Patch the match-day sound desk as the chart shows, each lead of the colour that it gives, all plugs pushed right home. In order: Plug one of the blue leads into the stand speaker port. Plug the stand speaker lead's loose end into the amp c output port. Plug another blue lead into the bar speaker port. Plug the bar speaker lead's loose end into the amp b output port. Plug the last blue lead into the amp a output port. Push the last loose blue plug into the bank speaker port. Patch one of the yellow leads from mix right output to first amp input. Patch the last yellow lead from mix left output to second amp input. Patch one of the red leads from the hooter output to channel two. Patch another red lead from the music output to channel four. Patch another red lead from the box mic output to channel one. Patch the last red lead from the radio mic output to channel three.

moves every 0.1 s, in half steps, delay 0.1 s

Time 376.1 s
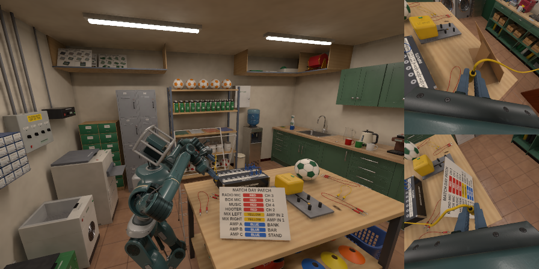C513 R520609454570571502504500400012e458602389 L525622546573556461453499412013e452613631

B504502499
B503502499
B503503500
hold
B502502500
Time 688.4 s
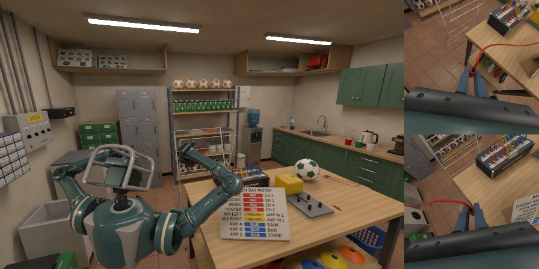C513 R485609501515571568598500479012e529593415 L396622526546571552574501433013e303610487

B553530439
B555531437
B557533435
B557533434
B557533434
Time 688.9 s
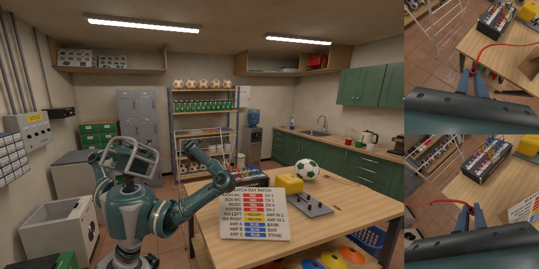C513 R499609515531572563590500456012e521593420 L419622560558572540556501417013e320610546

B557532435
B556532436
B552530440
B548528444
B544526449
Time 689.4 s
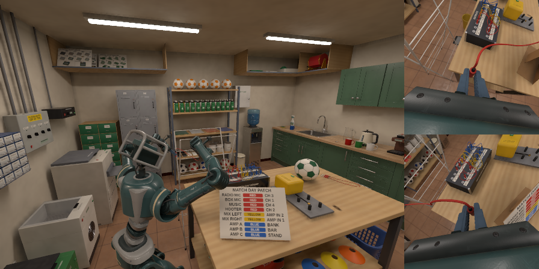C513 R517609525545572553577500436012e515593428 L450622588565572524534501406013e349610598

B539524455
B534520461
B527517468
B521513475
B514509483
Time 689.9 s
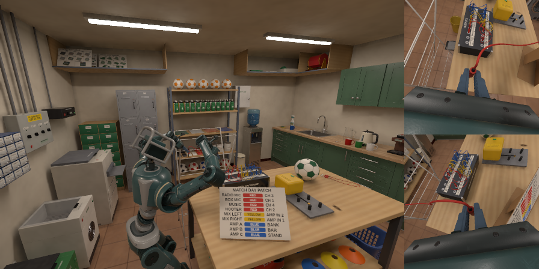C513 R529609528553572546566500425012e512593433 L473622601568572514519501402013e372610624

B507504492
hold
hold
hold
hold
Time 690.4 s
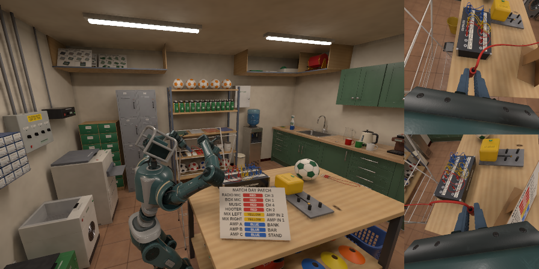C513 R531609528554572545564500423012e512593433 L476622602569572513517501401013e375610626

hold
hold
hold
hold
hold
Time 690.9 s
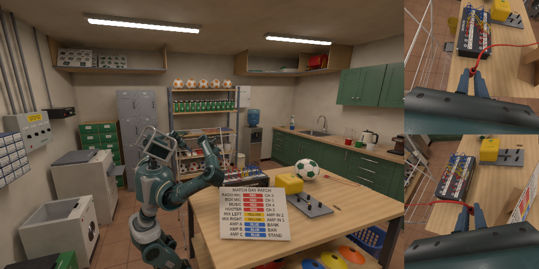C513 R531609529554572544564500423012e512593433 L476622603569572513517501401013e375610627

hold
R514500505 L515500506500498500500
R532498510 L535500512
R557498520500502500500 L561504521500496500500
R574500527 L581506527500492500500
R580504529500502500500 L589510533500492500500e568474494
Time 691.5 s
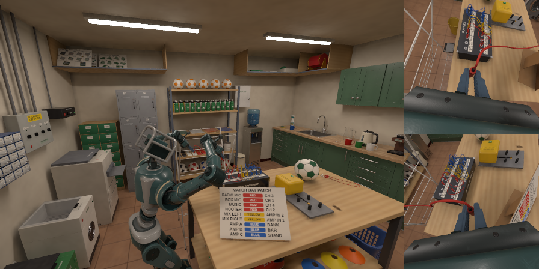C513 R540609532554572544563500423012e515594437 L486622606568572514520501402013e385606627

R581506527501504498500 L591512534500492500500
R581508527e513502531 L590516531500490500500
R581512527501502498500 L590522531501490498500
R577518527500504500500 L588526532501490498500
R574522527 L586530531501490498500
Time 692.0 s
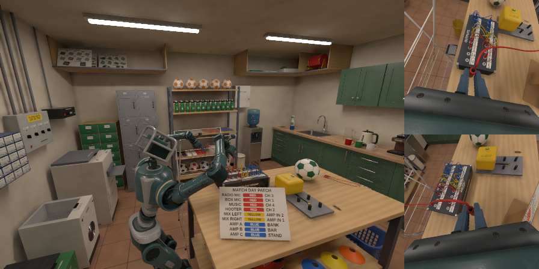C513 R562612539555572542561499421012e519596447 L511627615566572520528501404013e406603624

R572526526501502498500 L583536531501488498500
R569532524503504500500 L581540530498488499500
R566538524501504498500 L580548529498488499500e572514477
R562544524501504498500 L575554528501488498500
R554550521500504500500 L570560525501486498500
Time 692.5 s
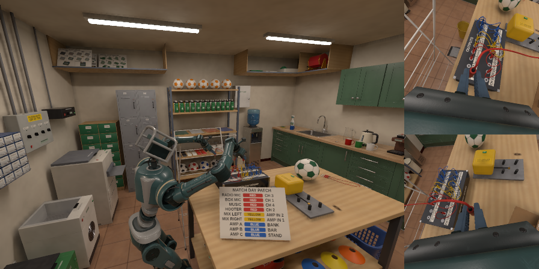C513 R581621547557572541559499419012e524601457 L534639623564572526538500408013e426607618

R549556517500504500500 L564568523501486498500
R540564516501504498500 L556576522501484498500
R530570513501506498500e510520514 L548580519501484498500
R518572510 L537584514501488498500
R508572506500502500500 L526586511501492498500
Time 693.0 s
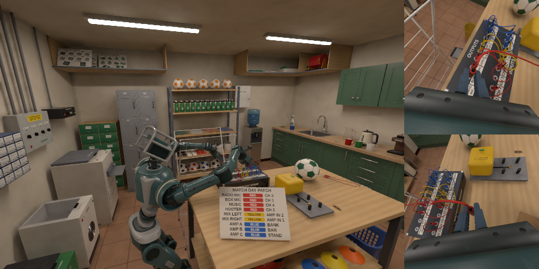C513 R592639551559571538555499417012e528608462 L550659628560572535550501414013e442618612

R502560501 L515568506
R496538499 L506546502
R494520498 L500522500
hold
hold
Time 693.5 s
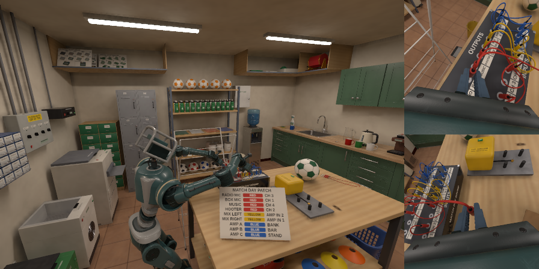C513 R592650551559571538555499417012e529611461 L553672629560571537552500415013e445623611

hold
L497508500500498497500
L497516500
L498520499501500498500
L498518499502500497500
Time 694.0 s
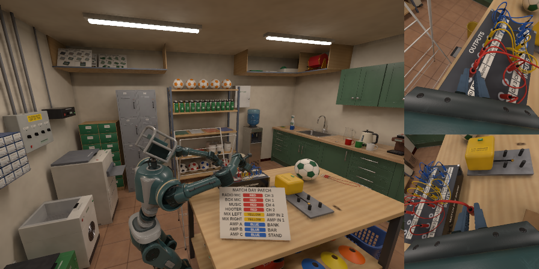C513 R592650551559572538555499417012e529611461 L552675629561570537553500415013e445624612

L498516499
L498514499
L500514500
L500514500
L500508500
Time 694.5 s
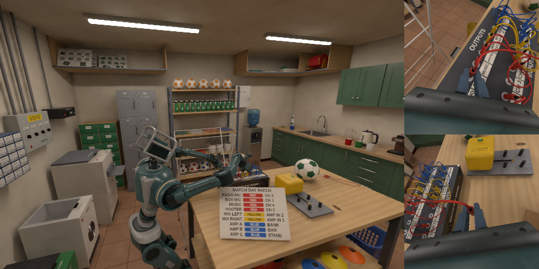C513 R592650551559571538555499417012e529611461 L552679629561569538553499415013e444626612

hold
hold
L500508500
L500516500
L502520501
L503526502
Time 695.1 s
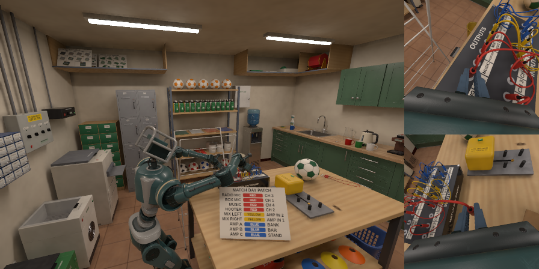C513 R592650551559571538555499417012e529611461 L552681629562569538553500415013e445627612

L505530503
L505528503
L505534503
L504540505
L504544505
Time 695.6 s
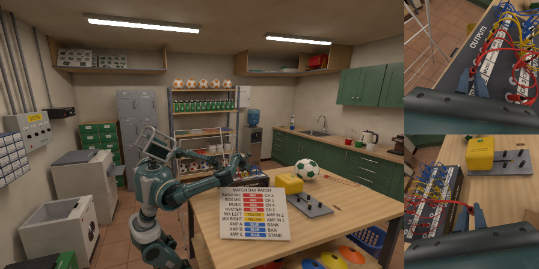C513 R592650551559571538555499417012e529611461 L552683629563568539553500415013e445629612

L502548504
L502550504
hold
hold
hold
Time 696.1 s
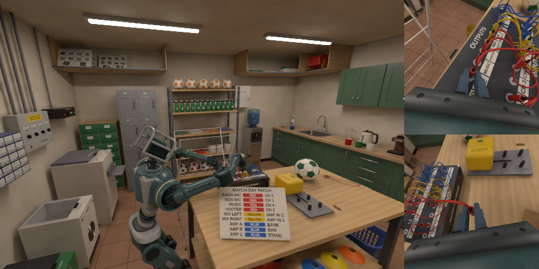C513 R591650551559571538555499417012e529611461 L552683630564566539553499415013e445629612

L502538501497500508500
L500528500
L497518500497500505500
L496508499498500503500
L497506498
hold
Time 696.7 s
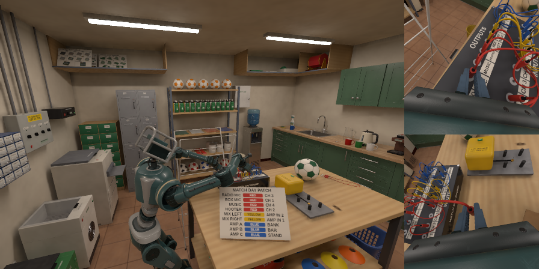C513 R592650551559572538555499417012e529611461 L552683629563566539553500415013e445628613

L498510499
L500514500
L500518500
L502524501
L502530501
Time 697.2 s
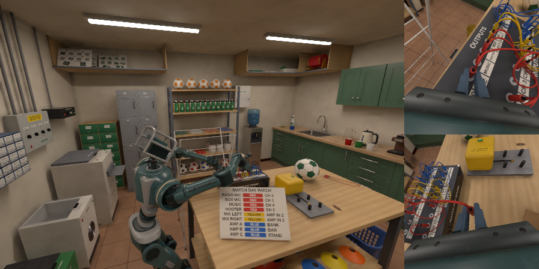C513 R592650551559571538555499417012e529611461 L552683629563566540553500415013e445628612

L502536501
L502542504
L502540504
hold
L503532502
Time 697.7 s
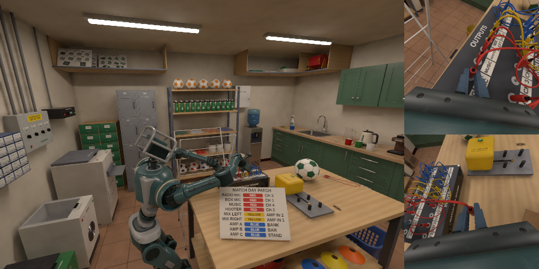C513 R592650551559571538555499417012e529611461 L552685629564566540553500415013e445630612

hold
hold
L499514502
L497504500498500503514
L498502499
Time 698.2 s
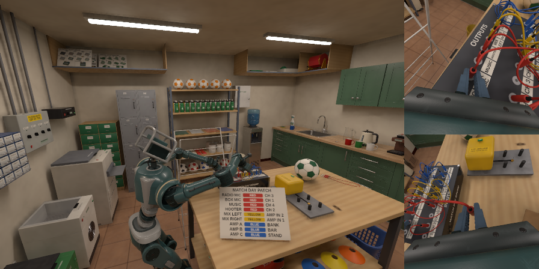C513 R592650551559572538555499417012e529611461 L552686630563567539553500415014e445629612

L498500499
hold
L498498499
L493492495
L484482491e488474506
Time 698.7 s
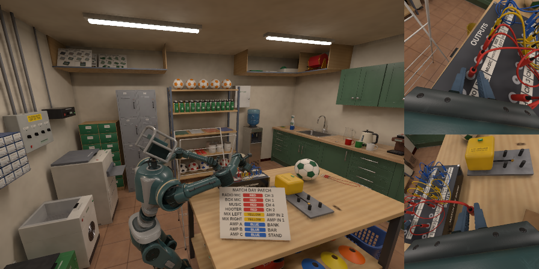C513 R592650551559571538555499417012e529611461 L552685629563568539553500415027e444629613

L471464482
R497500500 L458448476
R488494499 L453442472
R477486498500498500500 L448438473499500502503
R459474496500494500500 L438436476497500505500
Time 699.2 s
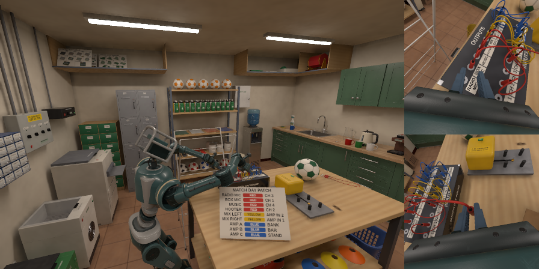C513 R590649551558571539556499417012e529610460 L540671623562568539553500415030e434616617

R442466496500492500500 L426432480494500508500
R425454496500490500500 L419432483492500511500
R415448496500488500500 L418434484492500511500
R412454500499488502500e481472475 L413440485494498513500
R413466503499488502500e482474480 L404448484492498514500
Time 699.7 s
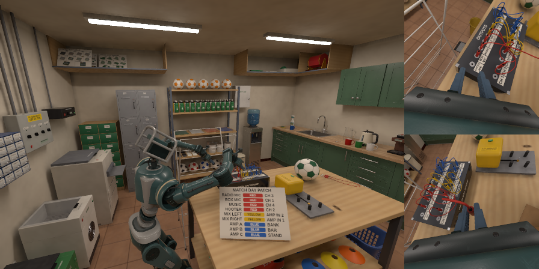C513 R569637550555571544563499423012e525604452 L518654618556575535554500416030e416605622

R408478509500488500500e486478488 L401460482491500513500
R405488514500488500500e489480495 L398470482491500513500
R406496520499488502500e490482503 L393476482491498513500
R409504522499488502500e492484511 L391476482491498513500
R410512527500488500500e492484519 L392476483494498513500
